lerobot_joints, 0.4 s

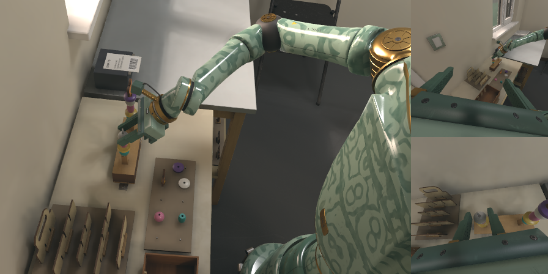R joints 69 42 -80 95 48 -64 -103, 633 -202 176, 71 9 -70, 13 -99 1, 34. L joints -2 63 47 137 -92 77 -52, 375 286 487, 63 -70 -34, -78 -53 -34, 110. Torso joints 338. Camera 497 376 953, -7 -61 -79, -99 -4 12
{"right_j1.pos": 69.3, "right_j2.pos": 41.8, "right_j3.pos": -79.6, "right_j4.pos": 94.6, "right_j5.pos": 47.6, "right_j6.pos": -63.7, "right_j7.pos": -103.4, "right_grip.pos": 31, "left_j1.pos": -1.7, "left_j2.pos": 63.1, "left_j3.pos": 47.3, "left_j4.pos": 137.0, "left_j5.pos": -91.9, "left_j6.pos": 76.9, "left_j7.pos": -51.9, "left_grip.pos": 100, "t1.pos": 337.6}

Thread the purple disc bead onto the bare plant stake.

{"right_j1.pos": 63.9, "right_j2.pos": 48.5, "right_j3.pos": -79.7, "right_j4.pos": 107.9, "right_j5.pos": 42.0, "right_j6.pos": -69.1, "right_j7.pos": -94.2, "right_grip.pos": 31, "left_j1.pos": -1.7, "left_j2.pos": 63.1, "left_j3.pos": 47.2, "left_j4.pos": 136.9, "left_j5.pos": -91.8, "left_j6.pos": 76.8, "left_j7.pos": -52.0, "left_grip.pos": 100, "t1.pos": 337.6}
